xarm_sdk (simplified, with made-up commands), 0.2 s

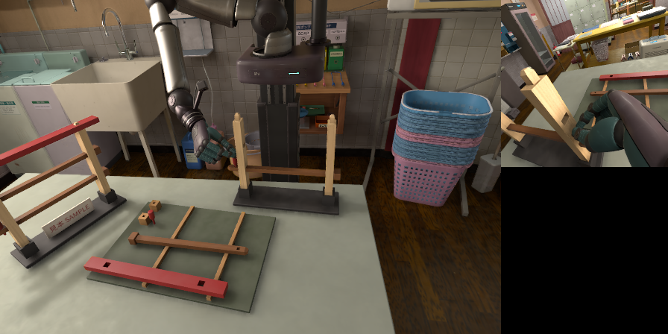R 422 -62 151, 1 82 -58, 100 -1 0, 0, tips 23 41 124, 21 53 124, 5 36 72, -10 40 66, -21 39 60. Base. Camera 1118 176 590, -81 -22 -55, -21 97 -8
arm.set_servo_cartesian([422.4, -61.8, 151.2, -179.8, -54.8, 89.2])
arm.set_gripper_position(0)
arm.move_thumb(22.5, 40.7, 124.2)
arm.move_index(20.9, 52.7, 124.1)
arm.move_middle(5.2, 35.9, 72.4)
arm.move_ring(-9.8, 40.1, 66.4)
arm.move_little(-20.8, 39.3, 59.5)
base.move(0.0, 0.0, 0.0)

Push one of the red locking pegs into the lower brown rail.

arm.set_servo_cartesian([422.2, -61.4, 143.7, -179.7, -54.8, 89.1])
arm.move_thumb(22.2, 42.8, 123.7)
arm.move_index(21.1, 49.7, 123.3)
arm.move_middle(5.2, 35.1, 73.1)
arm.move_ring(-9.8, 40.1, 66.6)
arm.move_little(-20.5, 39.3, 59.5)
base.move(0.0, 0.1, 0.0)
